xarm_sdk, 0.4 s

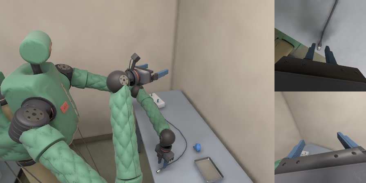R 645 -139 1512, 78 62 -7, 63 -77 7, 110. L 690 -186 903, -12 -8 -99, 53 -85 0, 33. Base. Camera 521 -841 1827, 5 85 -52, 100 -8 -4
right.set_servo_cartesian([644.6, -138.5, 1512.3, 135.9, -84.3, 83.0])
right.set_gripper_position(850)
left.set_servo_cartesian([689.8, -186.2, 902.8, 179.8, 8.2, 32.2])
left.set_gripper_position(252)
base.move(0.0, 0.0, 0.0)

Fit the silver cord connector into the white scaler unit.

right.set_servo_cartesian([644.6, -138.4, 1512.3, 135.1, -84.2, 83.8])
left.set_servo_cartesian([684.4, -189.9, 868.0, 179.7, 8.1, 32.5])
